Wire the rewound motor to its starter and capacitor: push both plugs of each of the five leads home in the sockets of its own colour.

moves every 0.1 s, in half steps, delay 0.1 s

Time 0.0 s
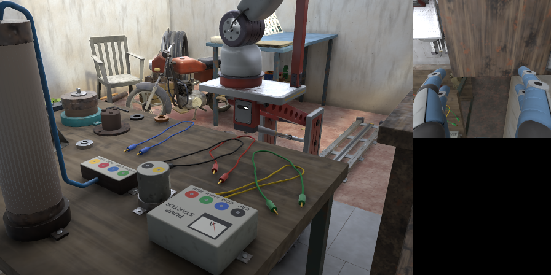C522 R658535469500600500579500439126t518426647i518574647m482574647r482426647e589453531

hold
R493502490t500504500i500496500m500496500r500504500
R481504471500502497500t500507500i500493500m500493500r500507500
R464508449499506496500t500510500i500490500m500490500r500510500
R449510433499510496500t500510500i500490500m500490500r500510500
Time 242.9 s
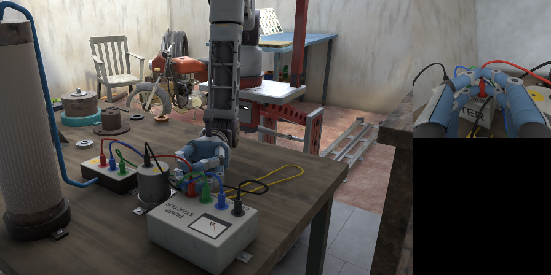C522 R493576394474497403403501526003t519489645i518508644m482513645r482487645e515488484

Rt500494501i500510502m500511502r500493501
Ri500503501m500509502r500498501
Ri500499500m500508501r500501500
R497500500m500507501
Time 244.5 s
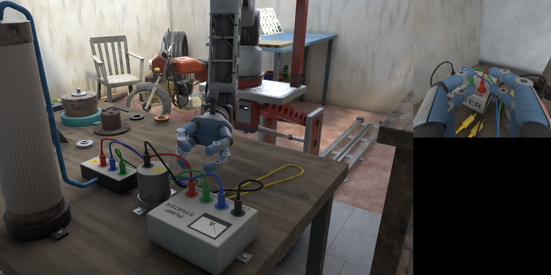C522 R496568402479514403403485519025t519479647i518520646m482521647r482480647e515470493

R507464507527486526500
R507466507525488526500
R507464507523486528500
R510464507524486529500
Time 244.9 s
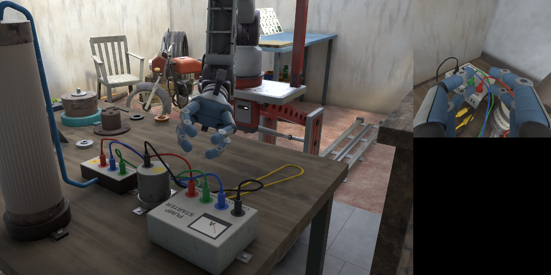C522 R497561404485528405407464505025t519479647i518520646m482520647r482480647e516458502

R512466508524486529500
R519470509523484528500
R521472511523484528500
R526476511523484528500
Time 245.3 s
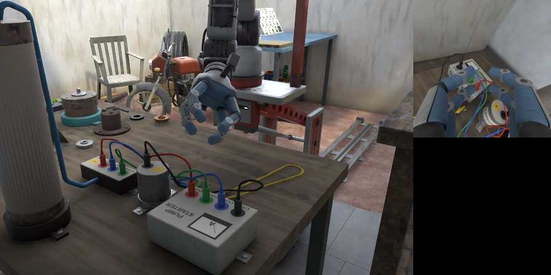C522 R501555406488541410416447487025t519479647i518520646m482520647r482480647e518448511

R531480510525484526500
R534486513525482526500
R534490513525480524500
R535494511525480524500
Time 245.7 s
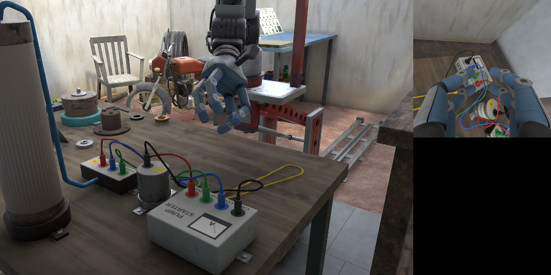C522 R507552408490552416428437470025t519479647i518520646m482520647r482480647e522444516

R536496510525480524500
R538498511526478522500
R536502513526478519500
R535508511526476519500
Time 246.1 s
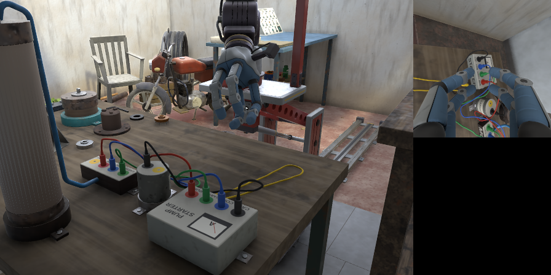C522 R515552411493567426447435446025t519479647i518520646m482520647r482480647e526440521

R532516511526476517500
R528522510528476515500
R525526509526474514500
R525530507526474514500
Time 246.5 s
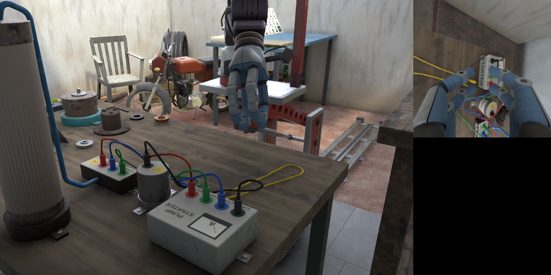C522 R521557414496580440466442426025t519479647i518520646m482520647r482480647e528441519

R522530506526472511500
R515532505527472508500
R511534506527472508500
R510536505525470507500
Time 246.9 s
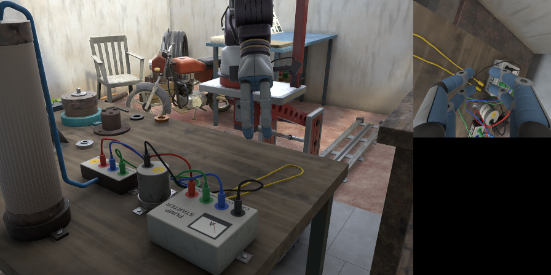C522 R525564415501590455486456411025t519479647i518520646m482520647r482480647e529445514

R508536503525468507500
R506536503524468505500
R506534503524468505500
R503534503523468504500
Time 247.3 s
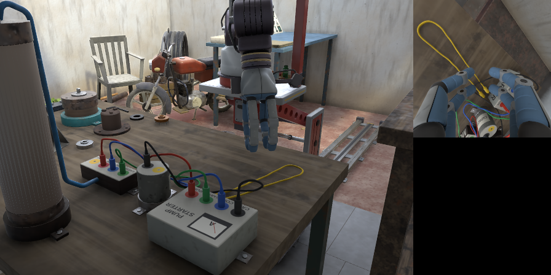C522 R527571417506596473508472404025t519479647i518520646m482520647r482480647e528451507

R503536503521468505500
R501536501520468504500
R501536501521466502500
R499536501521466502500
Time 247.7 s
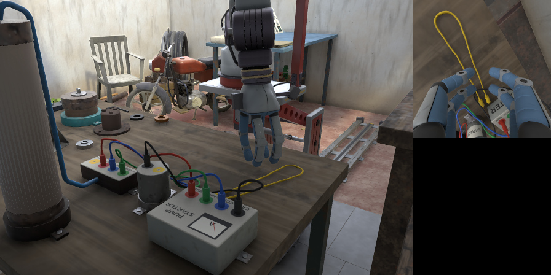C522 R527579418508599489531487406025t519479647i518520646m482520647r482480647e527459500

R499536501521468502500
R500534500517470501500
R500532500514476501500
R499520501508486500500
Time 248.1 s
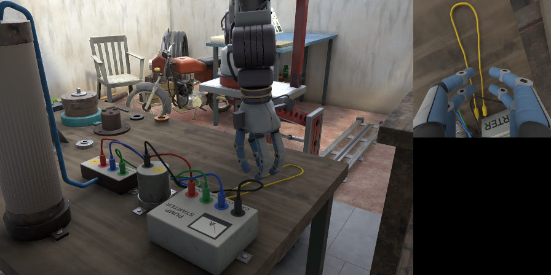C522 R527586418509600504551499414025t519479647i518520646m482520647r482480647e527468493

hold
hold
R501498499500500500500
hold
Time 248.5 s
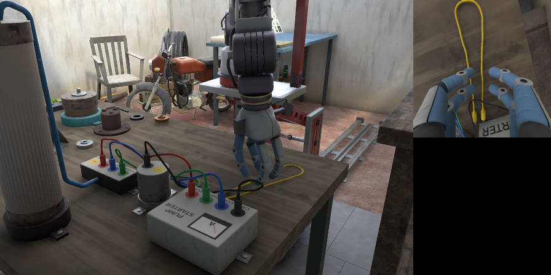C522 R527587418508599506553500415025t519479647i518520646m482520647r482480647e527469492

R500500500
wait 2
R499512499t500502500i500499500m500498500r500502500
R497526497t500502499i500497499m500496499r500504499
R496534496t500508497i500488496m500487496r500513496
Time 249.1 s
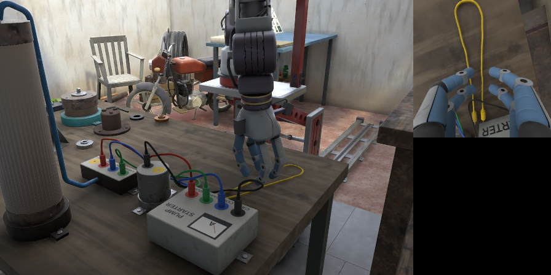C522 R527588418508599506553500415024t519480646i518520646m482520647r482481647e527471491

R494532497t500502500i500498500m500498500r500502500
R496524498t500502501i500498501m500497501r500503501
R499512499t500501502i500500502m500499502r500501502
R500504500t500503501i500498501
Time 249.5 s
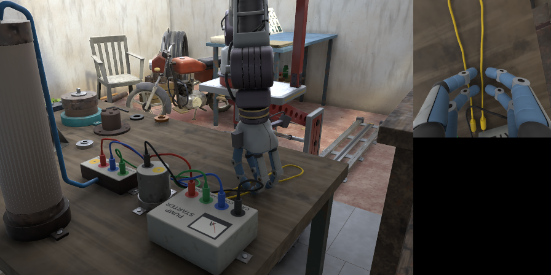C522 R526594418508599506553500415016t519484646i518515646m482514646r482486646e526474489

Rt500504500i500496500m500496500r500504500
Rt500505500i500496500m500495500r500505500
Rt500505500i500496500
Rt500505500i500496500m500496500r500504500
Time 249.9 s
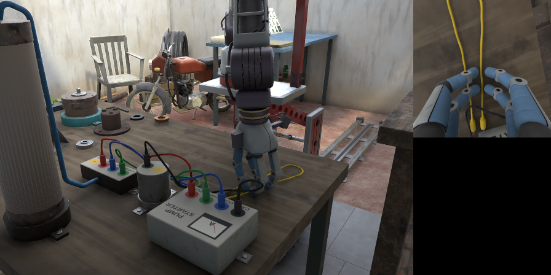C522 R526594418508600505553500415007t519489647i518512646m482510646r482490646e526474489

Rt500505500i500496500m500495500r500505500
Rt500505500i500495500
Ri500495500r500504500
R501506501t500505498i500493497m500492497r500508497
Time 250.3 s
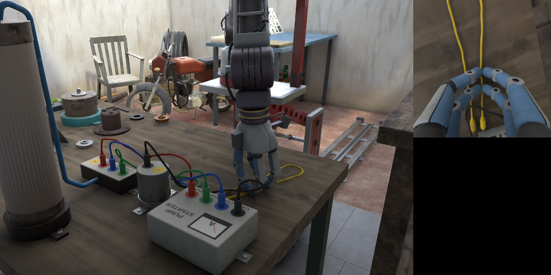C522 R526593418508600505553500415000t519494647i518508647m482507647r482493647e526474490

Rt499509496i500487494m500487494r500513494
Rt499510495i500486493m500485493r500514493
Rt500522487i500470481m500470481r500530481
Rt500532477i500457465m500457465r500542465
Rt500532476i500456463m500456463r500544463
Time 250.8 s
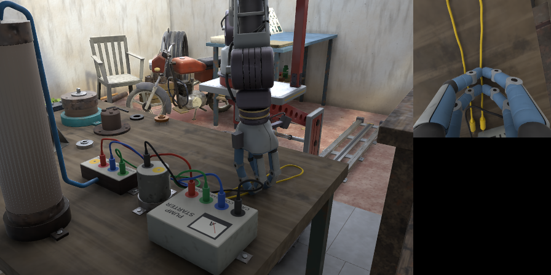C522 R526594417508600505553500415000t518496646i518506646m482505646r482495646e526474489

R501504501
R511504503501504499500t500531477
R523504504501510499500i500456464
R537504507501512499500
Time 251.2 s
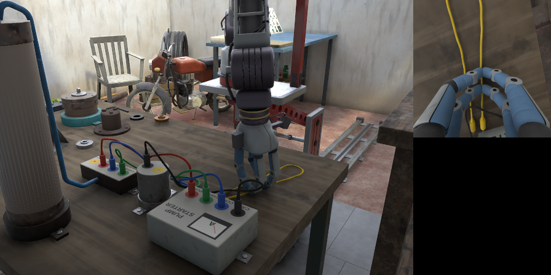C522 R527594418508600505551500414000t518497645i518506646m482505646r482495646e527474490

R546504506500512500500
R548504507500510500500
R542504507501510499500
R525504504
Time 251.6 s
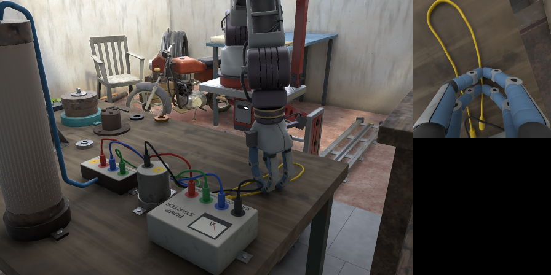C522 R536594418508600504544500410000t519497645i518506646m482505646r482495646e532472490

hold
hold
hold
R515504505
R531504507
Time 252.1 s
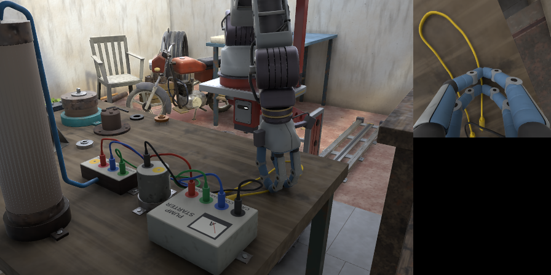C522 R538594419509600504542500409000t519497645i518506646m482505646r482495646e533472490

R548504513
R553504516
R557504520
R557504523
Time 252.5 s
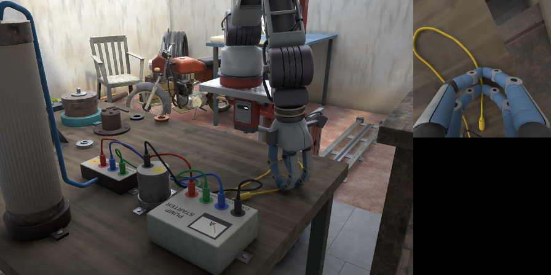C522 R547594421509600504542500409000t519497645i518506646m482505646r482495646e538471491

R557504526500494500500
R554504529500488500500
R554504532501484499500
R550504536501484499500
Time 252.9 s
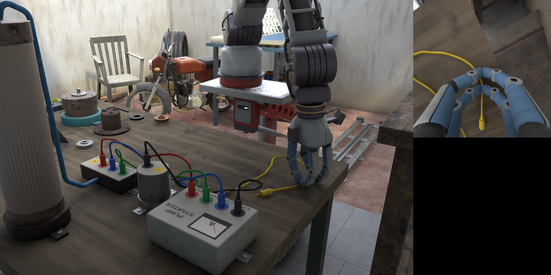C522 R558594426508600504547500412000t519497645i518506646m482505646r482495646e545468494

R540504531501484499500
R529504525501484499500
R516504515
hold
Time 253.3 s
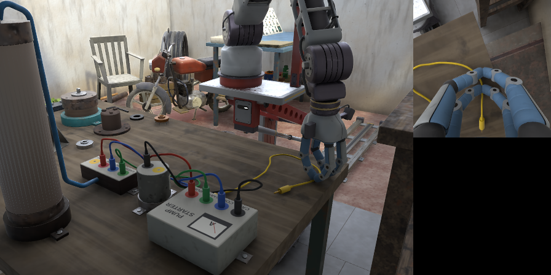C522 R565594431508600505557500418000t519497645i518506646m482505646r482495646e548466496

hold
hold
R496494501501496499500t500527480i500460468m500460468r500540468
R486484499501492499500t500513491i500477485m500477485r500523485
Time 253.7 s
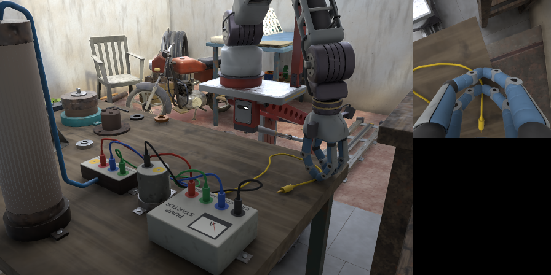C522 R565593431508600506558500418000t519497645i518506646m482505646r482495646e548466496

R466474493t500494499i500500498m500502498r500499498
R445474488500498500500t500488502i500510501m500511501r500489501
R428478485t500489501m500511501r500489501
R421484483
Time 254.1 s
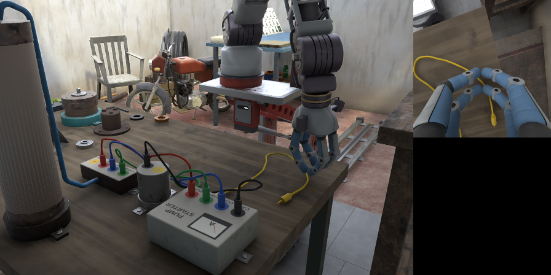C522 R557589430508599506560500420004t519489646i518509645m482510646r482490646e544464496

R417492481
R417496481
R417498481
R417498481
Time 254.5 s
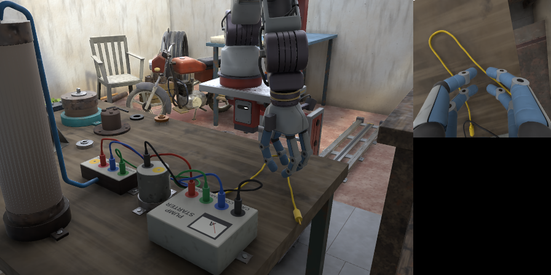C522 R540587426508599506560500420016t519484646i518515647m482516647r482484647e535464496

R417502481
R423506482
R440510485
R458512490
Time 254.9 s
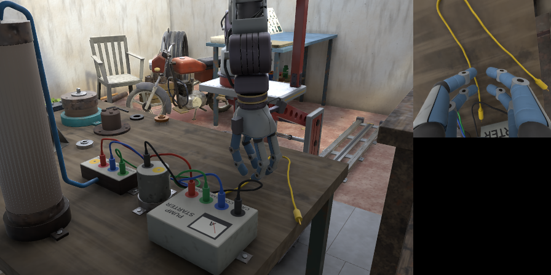C522 R523588423509599506560500420016t519484646i518515647m482516647r482484647e524468493

R479508495
hold
hold
hold
R500510500t500501500i500498500m500498500r500502500
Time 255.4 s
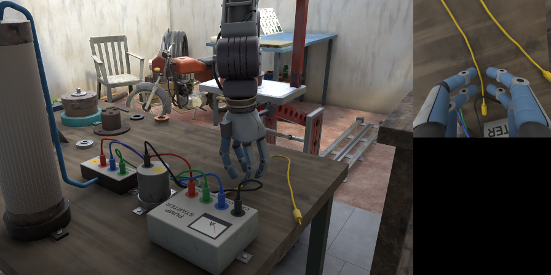C522 R520589422508599506560500420016t519484646i518515647m482516647r482484647e523469493

R499518501t500504500i500495500m500495500r500505500
R499522501
R499520501t500504501i500495500m500495500r500505500
R499516499t500504501i500495500m500495500r500505500
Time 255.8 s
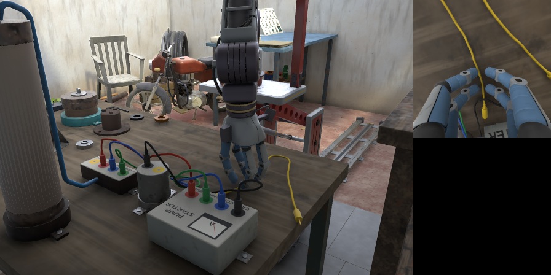C522 R520592422508599506560500420008t519487646i518512647m482512647r482488647e523471491

R499510499t500504500i500495500m500495500r500505500
R500508500t500506500i500495500m500495500r500505500
Rt500506500i500496500m500495500r500505500
R501508501501500501500t500504498i500494497m500494498r500506498
